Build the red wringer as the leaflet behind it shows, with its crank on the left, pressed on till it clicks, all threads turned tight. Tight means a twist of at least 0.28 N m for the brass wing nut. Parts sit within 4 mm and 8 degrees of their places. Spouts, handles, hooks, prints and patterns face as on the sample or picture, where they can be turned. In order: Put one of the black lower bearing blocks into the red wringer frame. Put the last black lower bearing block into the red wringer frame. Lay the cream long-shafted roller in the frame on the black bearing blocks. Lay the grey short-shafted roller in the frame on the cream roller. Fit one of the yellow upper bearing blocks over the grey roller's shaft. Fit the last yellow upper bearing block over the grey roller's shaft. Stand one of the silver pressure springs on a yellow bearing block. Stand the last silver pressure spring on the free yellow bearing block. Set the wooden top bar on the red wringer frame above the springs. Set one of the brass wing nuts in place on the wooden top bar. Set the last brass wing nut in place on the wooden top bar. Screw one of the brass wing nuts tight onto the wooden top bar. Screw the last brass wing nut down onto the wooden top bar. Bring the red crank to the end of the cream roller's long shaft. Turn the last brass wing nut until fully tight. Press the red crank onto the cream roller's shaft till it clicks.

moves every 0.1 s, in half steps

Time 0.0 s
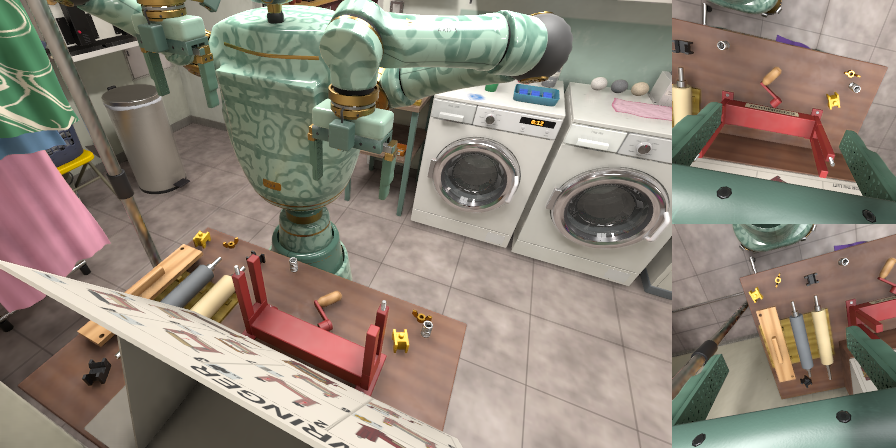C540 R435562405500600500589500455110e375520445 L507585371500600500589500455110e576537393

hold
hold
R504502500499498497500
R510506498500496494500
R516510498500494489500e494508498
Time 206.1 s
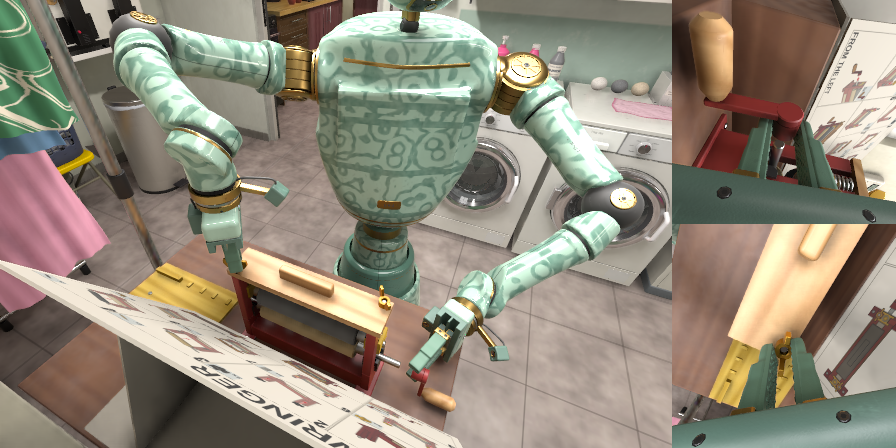C540 R461610349500600500526500403015e420540408 L532640320428505431498400495021e630600381

hold
hold
R499500502500502500500
R499500502500514500500
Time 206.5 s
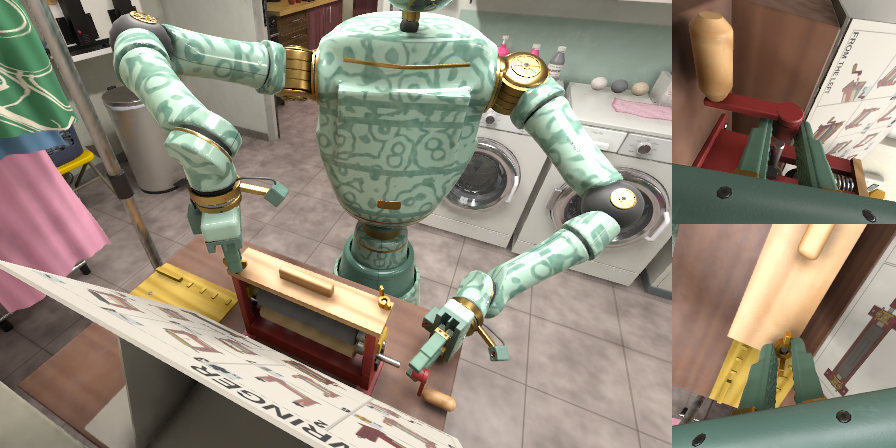C540 R460610349500600500524500403015e420540408 L532640320428505431498400495021e630600381

R499500502500524500500
R499500502500518500500
hold
hold
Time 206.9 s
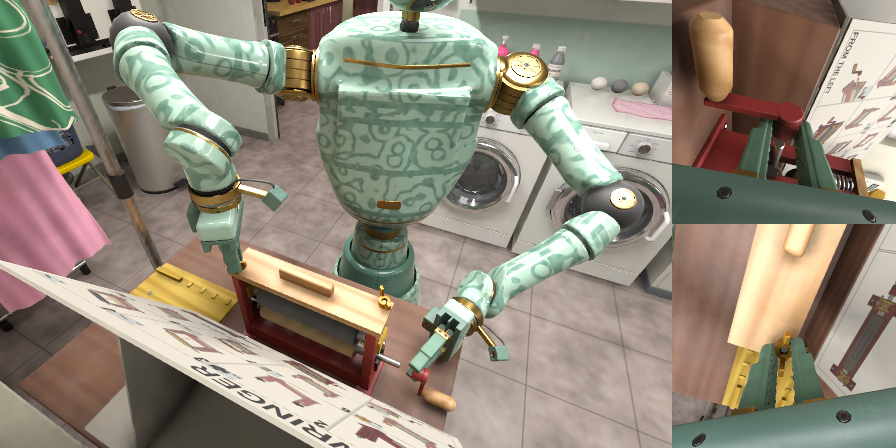C540 R460610349501600500514499401015e420540408 L532640320428505431498400495021e630600381

R499500502500500500525
hold
hold
hold
R502496501
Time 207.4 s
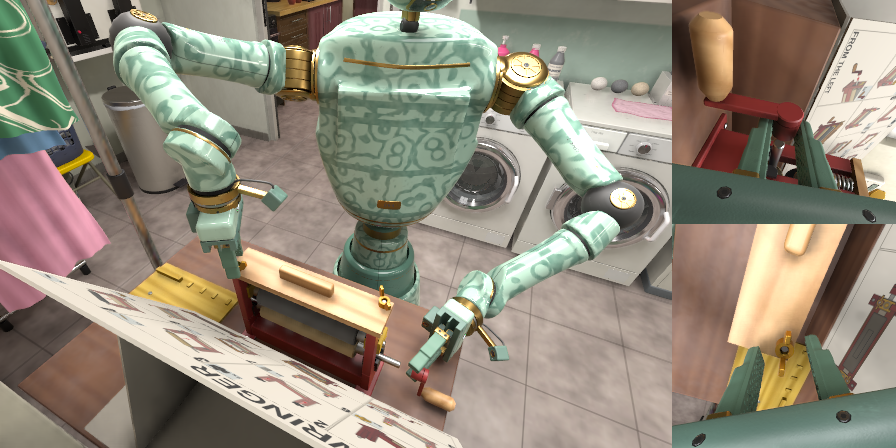C540 R460610349501600500513500401040e420540408 L532640320428505431498400495021e630600381

R502490501
R500482500500498500500
R500476500500492500500
R499476502500488500500
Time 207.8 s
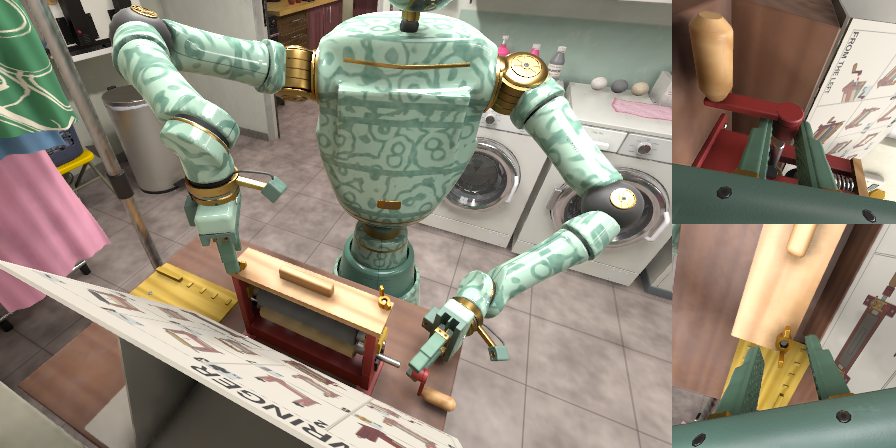C540 R460606349501600500517500402040e421538409 L532640320428505431498400495021e630600381

R499494502500486500500
R500514500500486500500
R502524501500490500500
R501520503
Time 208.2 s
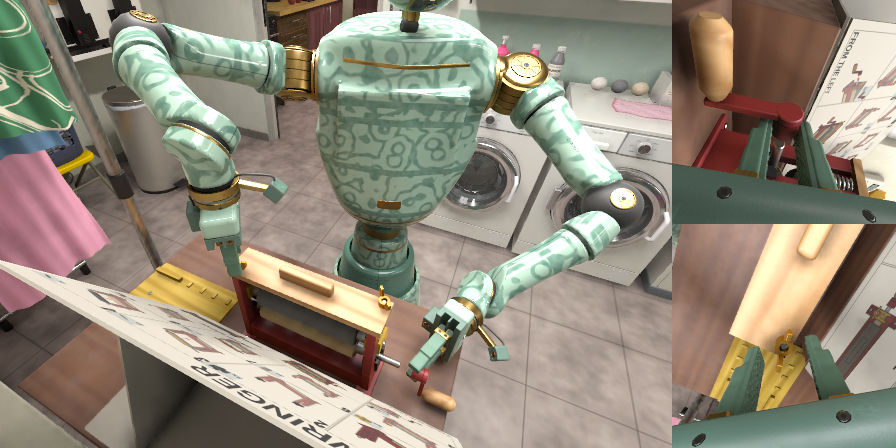C540 R461609349501600500526500403040e420540408 L532640320428505431498400495021e630600381

R499510502
hold
hold
R502498501500500500460
hold
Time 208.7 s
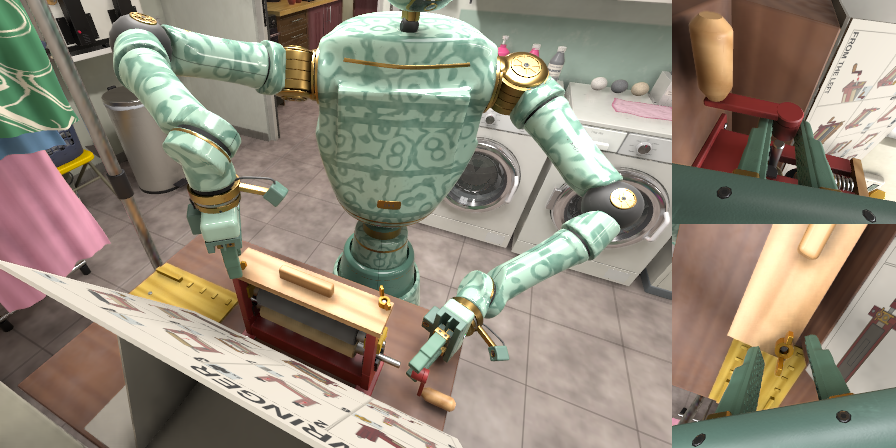C540 R460610349501600500526500403031e420541408 L532640320428505431498400495021e630600381

hold
R499500502
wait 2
R499500502500502500500
R499500502500514500500
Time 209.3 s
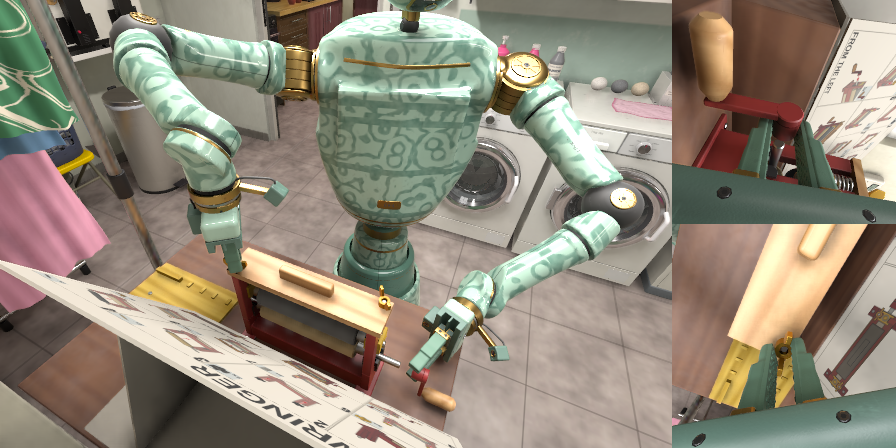C540 R460610349501600500525500403015e420541408 L533640320428505431498400495021e630600381

R499500502500524500500
R499500502500518500500
hold
hold
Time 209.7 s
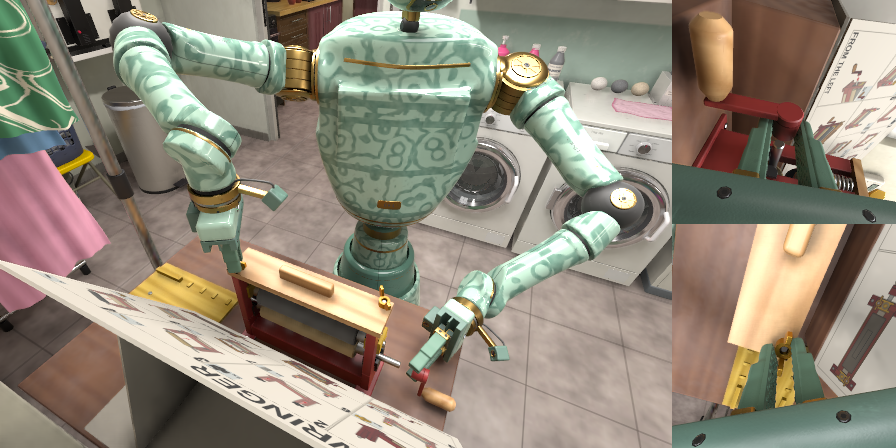C540 R460610349501600500513500401015e420540408 L533640320428505431498400495021e630600381

R499500502500500500525
hold
hold
hold
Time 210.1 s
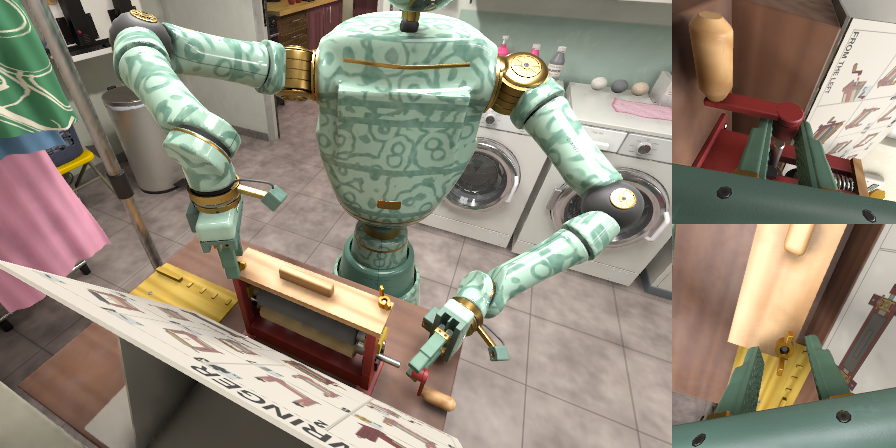C540 R460610349501600500513500401040e420540408 L532640320428505431498400495021e630600381

R502496501
R502490501
R500482500499498502500
R500476500499492502500
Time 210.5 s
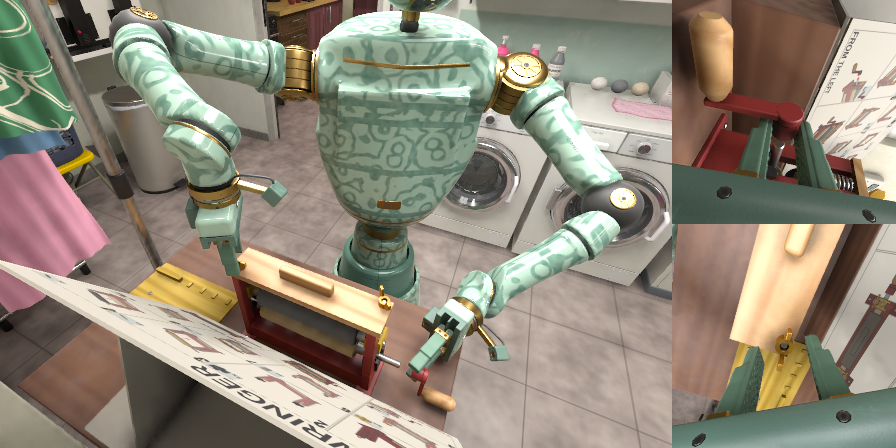C540 R460607349500600499515499401040e420539408 L532640320428505431498400495021e630600381

R499476502500486500500
R501494503501484498500
R499516502500486500500
R500524500
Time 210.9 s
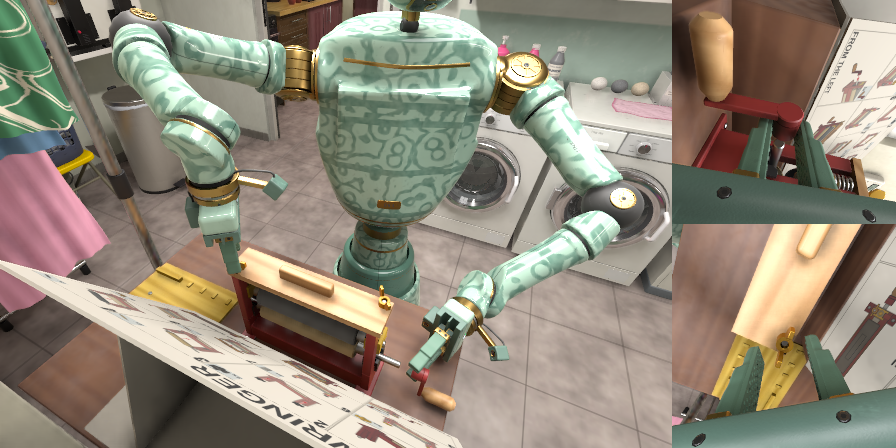C540 R460608349500600500525500403040e420539409 L532640320428505431498400495021e630600381

R500518500500498500500
R502510501
hold
hold
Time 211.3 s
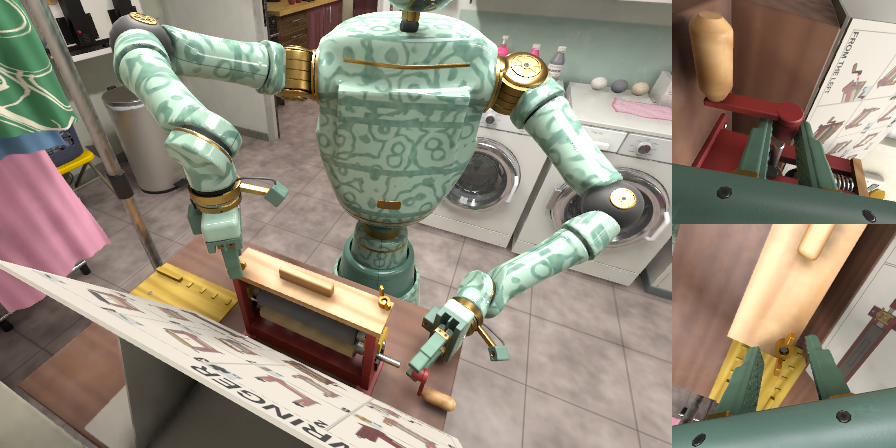C540 R461610349500600500525500403040e420541408 L532640320428505431498400495021e630600381

R499498502500500500460
hold
hold
hold
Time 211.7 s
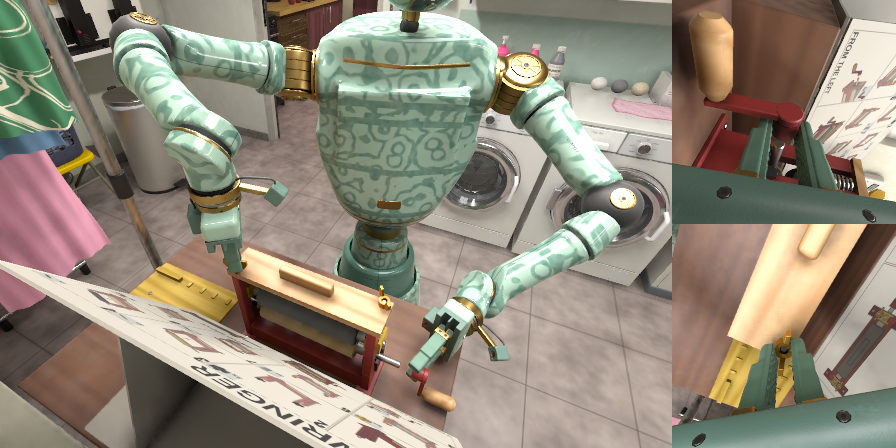C540 R460609349500600500525500403015e420541408 L532640320428505431498400495021e630600381

hold
hold
R499500502500502500500
R499500502500512500500e504490502
R501498503500524500500
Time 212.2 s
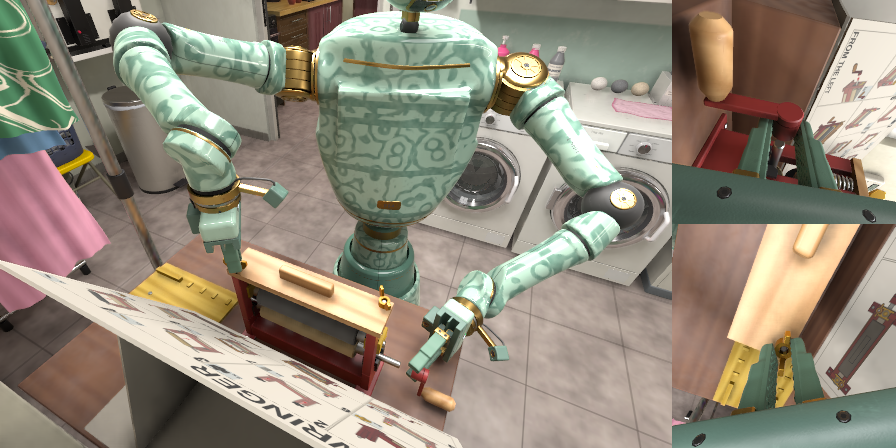C540 R460610349501600500519499402015e420540408 L532640320428505431498400495021e630600381

R501498503500518500500
hold
hold
R501498503500500500525
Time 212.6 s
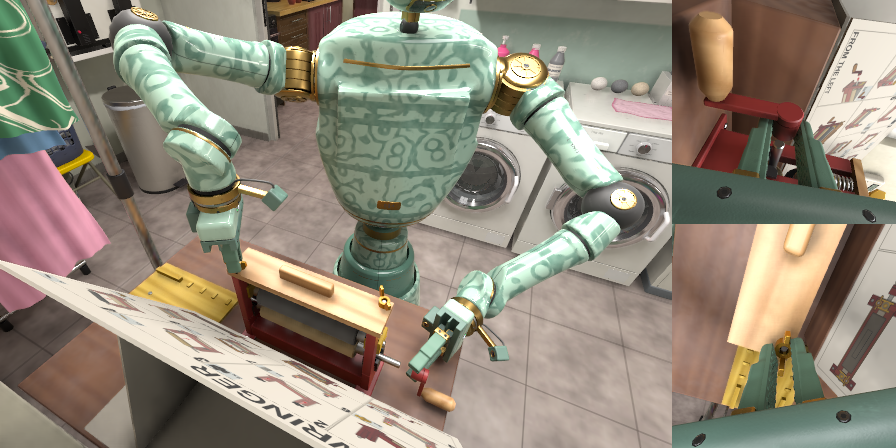C540 R460610349500600499514499401015e421539408 L532640320428505431498400495021e631600381

hold
hold
R500500500
R500496500
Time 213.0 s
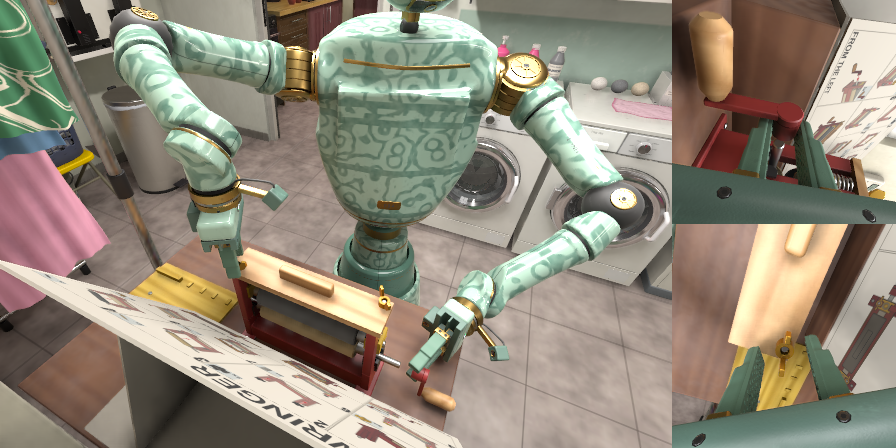C540 R460610349501600500514499401040e421539408 L532640320428505431498400495021e631600381

R500486500
R499478502500496500500
R499474502500490500500
R500484500500486500500
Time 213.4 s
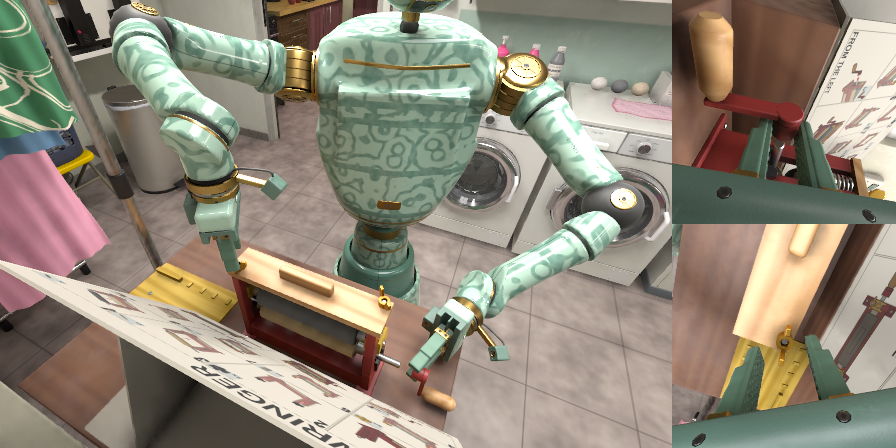C540 R460605349501600499519499402040e421538409 L532640320428505431498400495021e631600381

R500506500500484500500
R501522503500488500500
R499522502
R499514502
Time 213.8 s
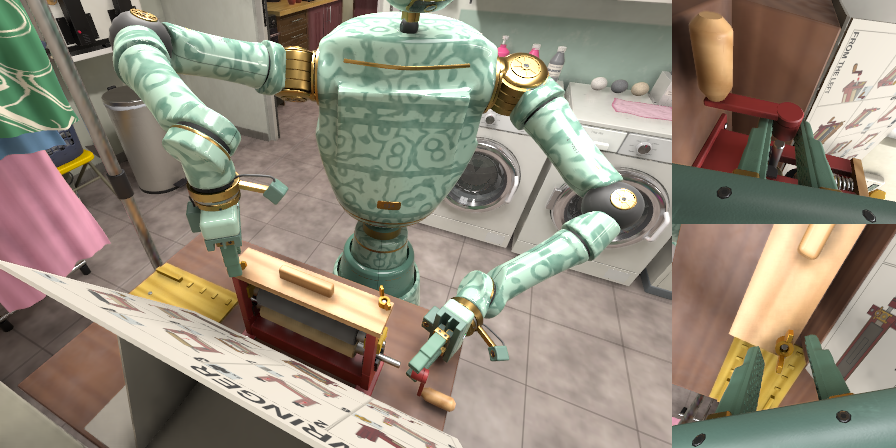C540 R460609349501600500526500403040e420540408 L532640320428505431498400495021e631600381

hold
R502500501
R502500501500500500460
hold
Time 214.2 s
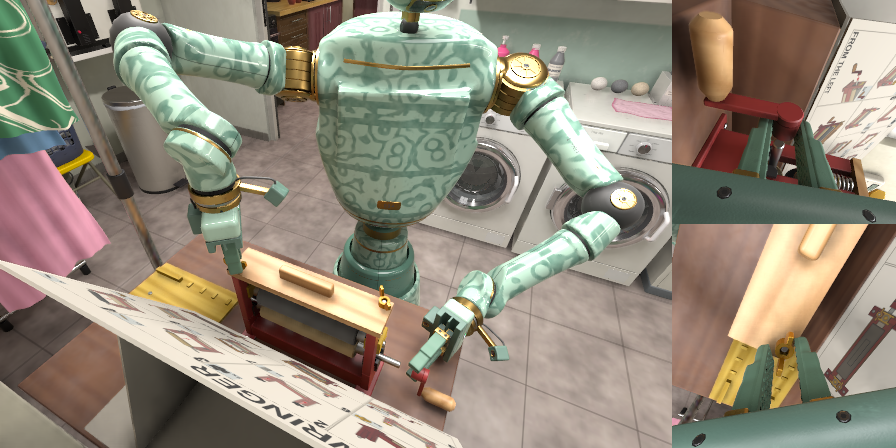C540 R460610349500600500526500403022e420540408 L532640320428505431498400495021e631600381

hold
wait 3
R497498501500502500500
R497498501500514500500
R497498501500524500500
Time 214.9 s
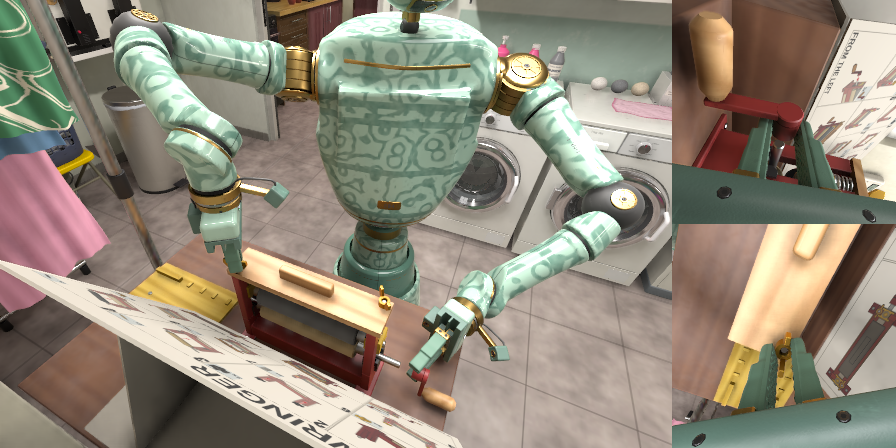C540 R461610349501600500519500402015e420540408 L533640320428505431498400495021e631600381

R497498501500518500500
hold
hold
R497498501500500500525
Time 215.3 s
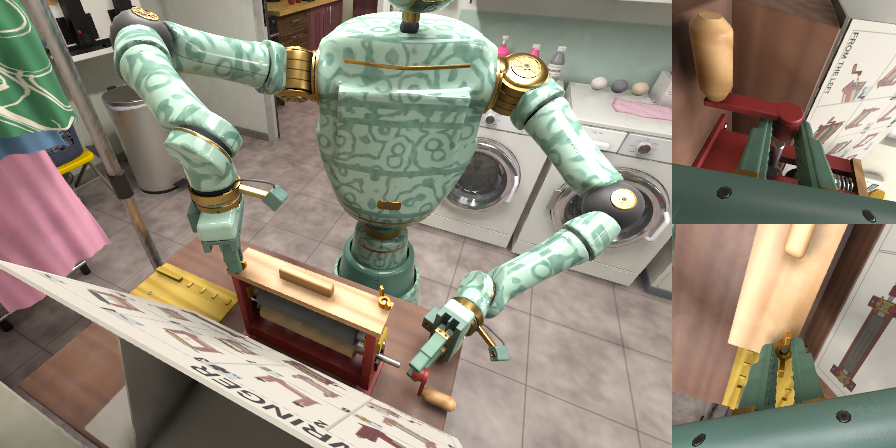C540 R461610349501600500514500401015e421539408 L533640320428505431498400495021e631600381

hold
hold
hold
R502498501
R502492501
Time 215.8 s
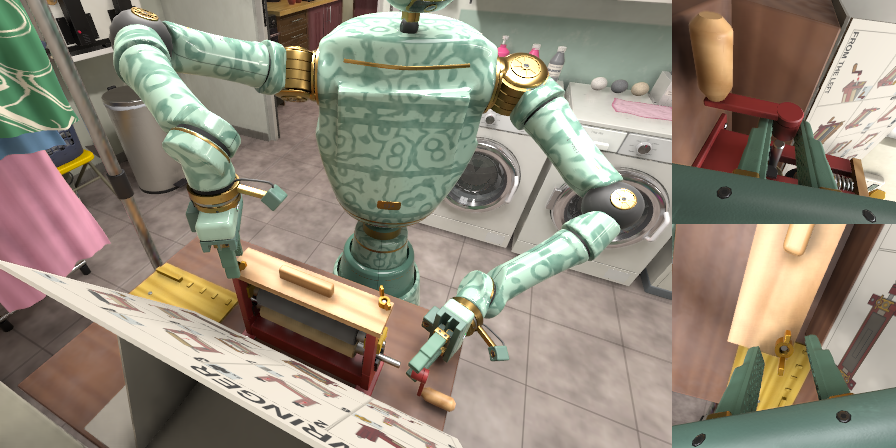C540 R460609349501600500514500401040e421539408 L532640320428505431498400495021e631600381

R501482503
R499476502500492500500
R500476500500486500500
R500494500500484500500
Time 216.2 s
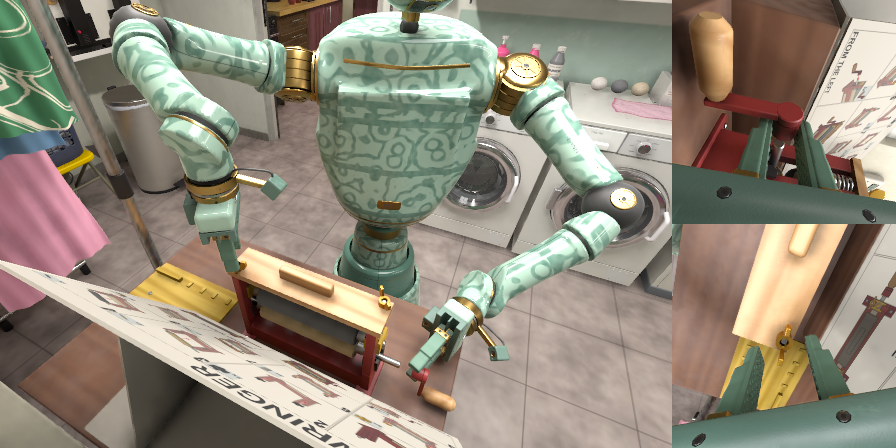C540 R460605349501600500519500402040e421538409 L532640320428505431498400495021e631600381

R501516503500486500500
R501524503500492500500
R500518500
R499510502
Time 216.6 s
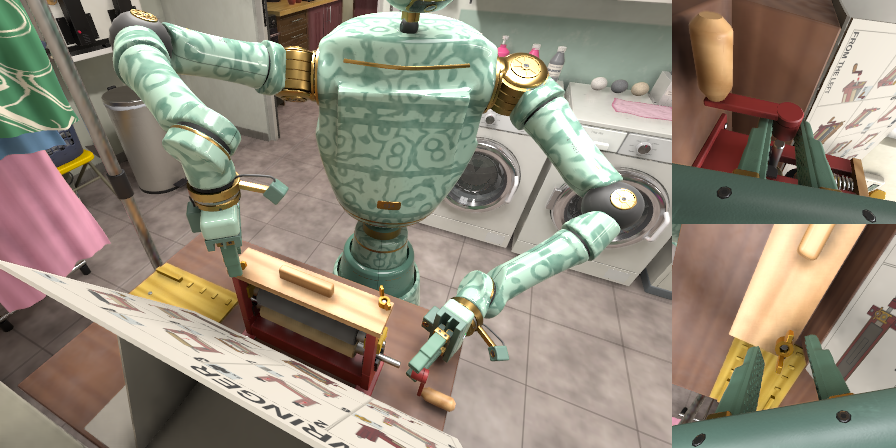C540 R460609349501600500526500403040e420540408 L532640320428505431498400495021e631600381

hold
hold
R502498501500500500460
hold
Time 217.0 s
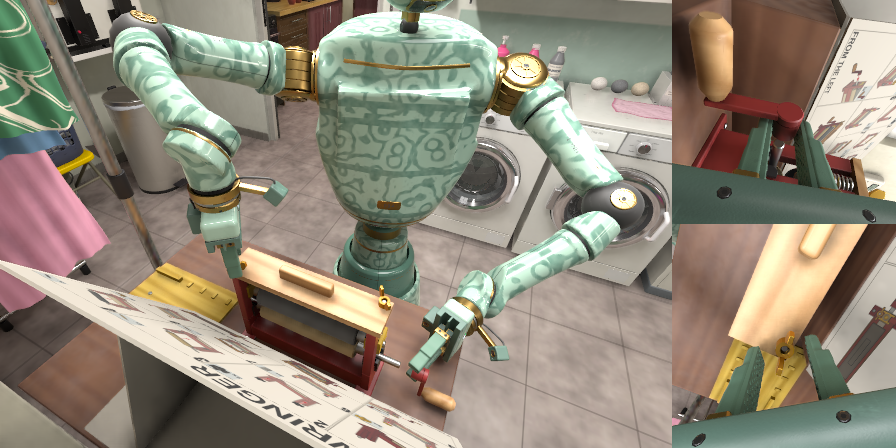C540 R460610349501600500525500403037e420540408 L532640320428505431498400495021e631600381

hold
hold
hold
hold
R499500502500502500500
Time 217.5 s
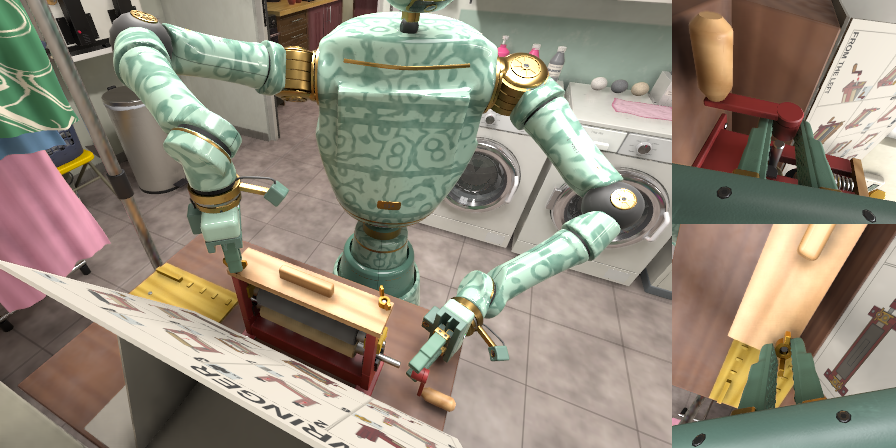C540 R461609349501600500525500403015e420540408 L532640320428505431498400495021e631600381

R499500502500514500500
R499498502500524500500
hold
R499498502499506502500
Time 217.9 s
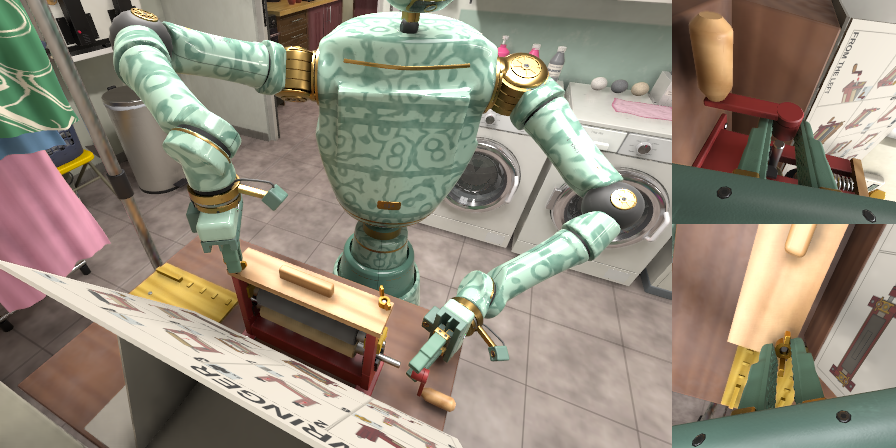C540 R460610349501600500514500401015e420539408 L532640320428505431498400495021e631600381

hold
hold
R499498502502500501525
hold
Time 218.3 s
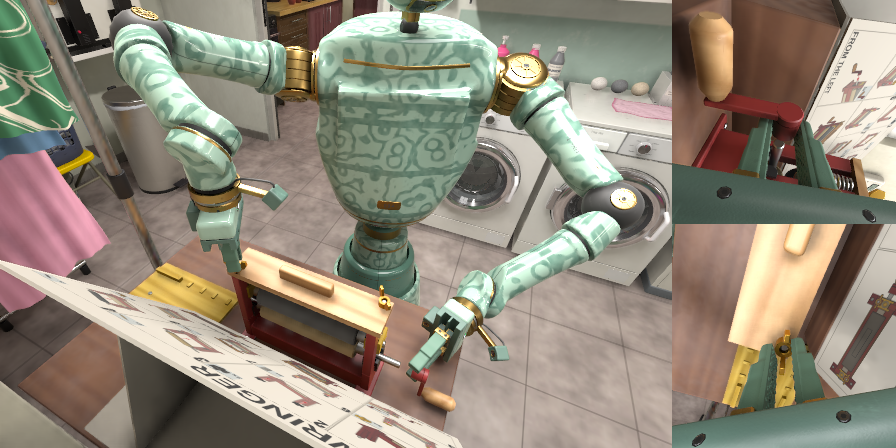C540 R460609349500600500513500401031e421539408 L532640320428505431498400495021e631600381

R502502501
hold
hold
R499490502
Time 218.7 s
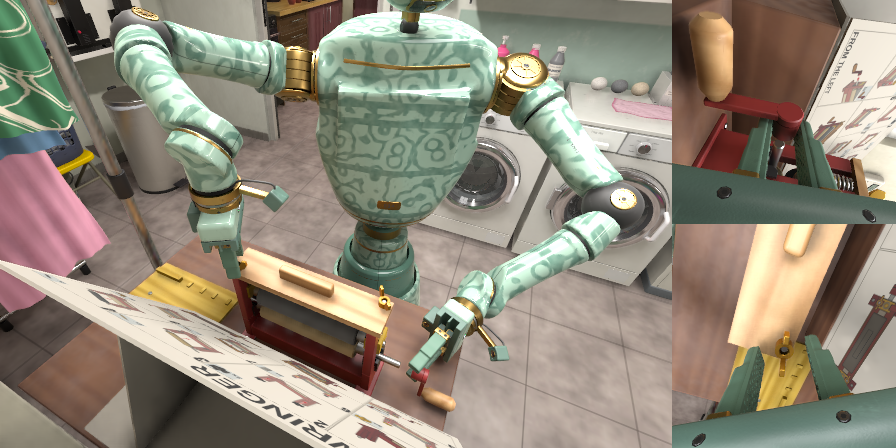C540 R460610349500600500513500401040e421539408 L532640320428505431498400495021e631600381

R499482502498498499500
R500476500498492499500
R500476500500486500500
R500494500500484500500
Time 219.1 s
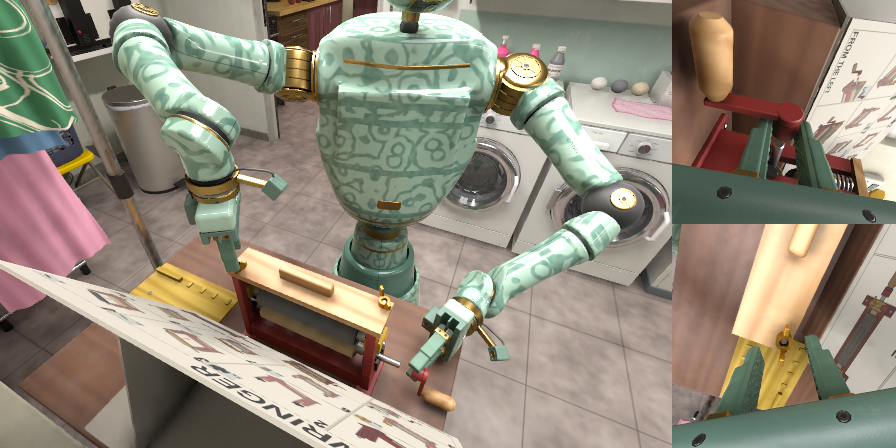C540 R460605349500600499519499402040e421538409 L532640320428505431498400495021e631600381

R501514503500486500500
R501522503
R500520500500498500500
hold
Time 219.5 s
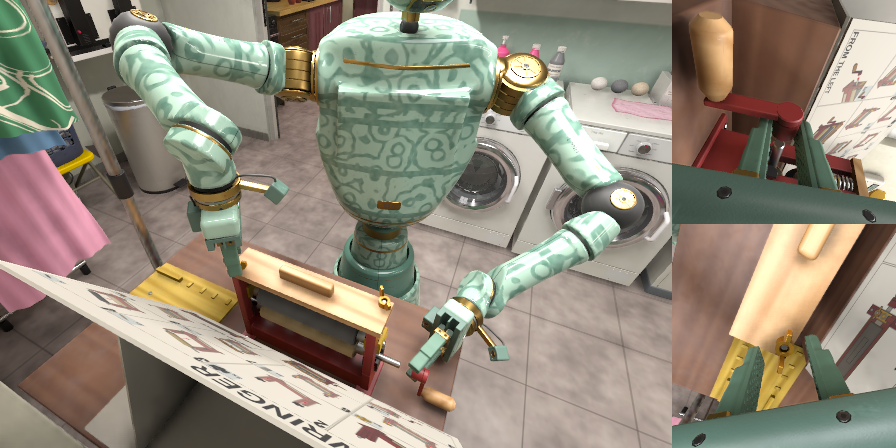C540 R460609349500600500525500403040e420540408 L532640320428505431498400495021e631600381

R499502502
R501500503500500500460
hold
hold
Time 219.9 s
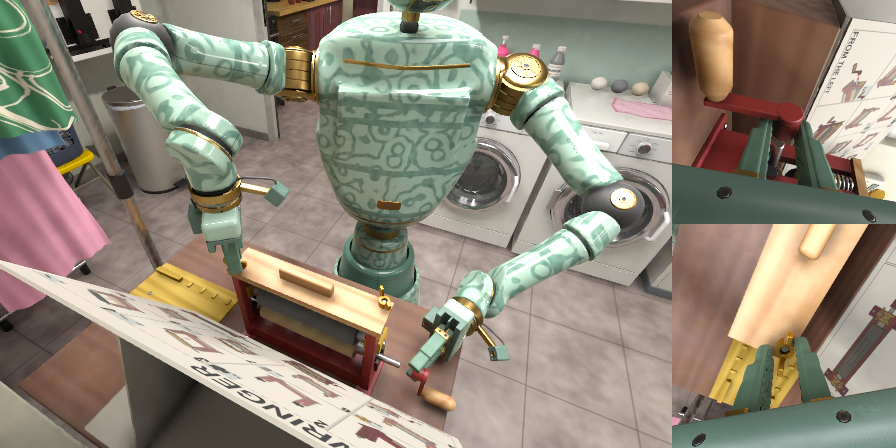C540 R461610349500600500525500403015e420540408 L532640320428505431498400495021e631600381

R499498502
hold
hold
R499498502500502500500
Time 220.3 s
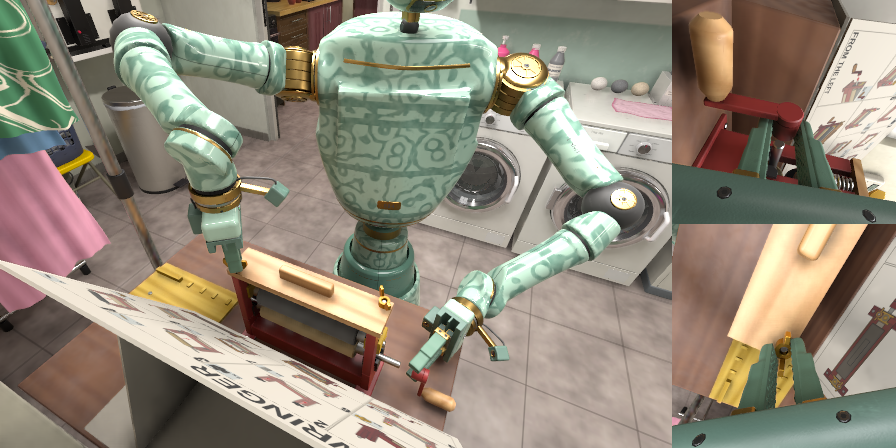C540 R461610349500600500525500403015e420540408 L532640320428505431498400495021e631600381

R499498502500514500500
R499500502500524500500
R501500503500516500500
R501498503500506500500
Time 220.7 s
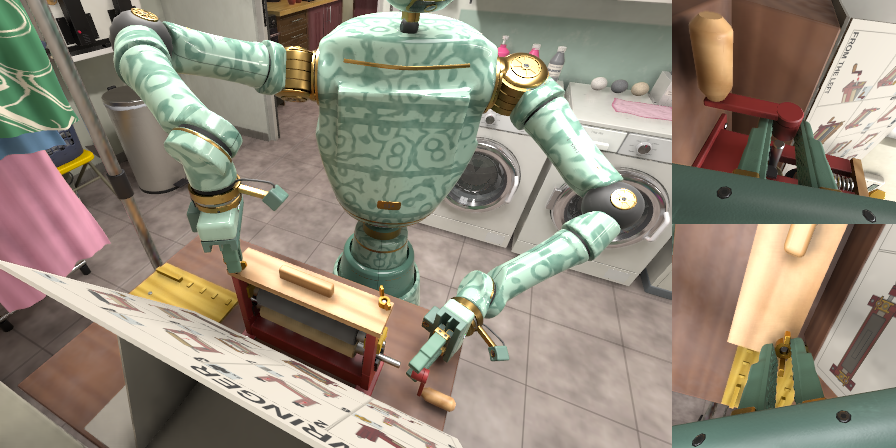C540 R460610349500600499514499401015e421539408 L532640320428505431498400495021e631600381

hold
hold
R499502502503500499537
hold
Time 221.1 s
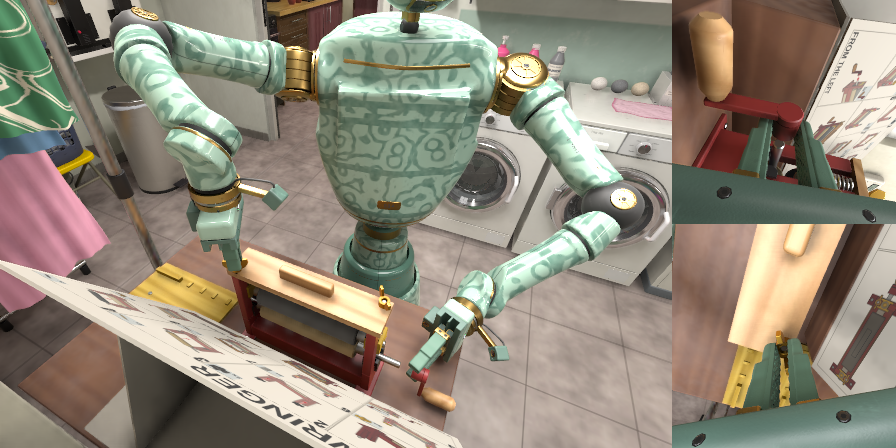C540 R460609349500600500514500401024e421539408 L532640320428505431498400495021e631600381

hold
R501502498
hold
hold
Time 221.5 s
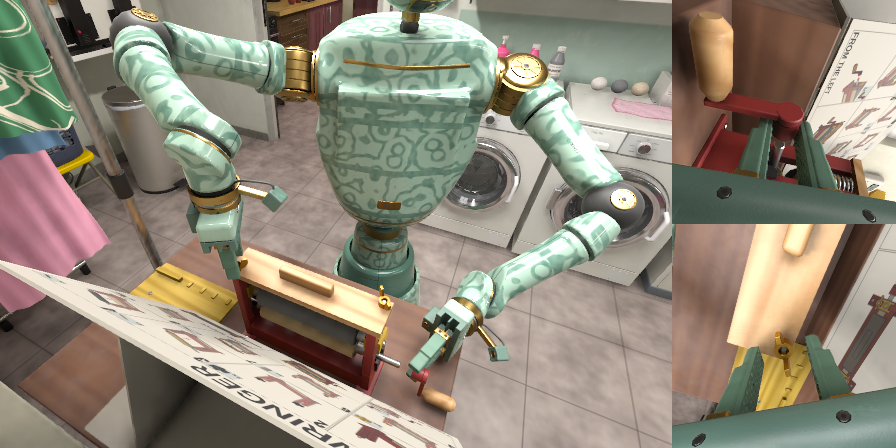C540 R460610349500600500513500401041e421539408 L532640320428505431498400495021e631600381

hold
hold
R495496507500522500500
R489494511500534500500
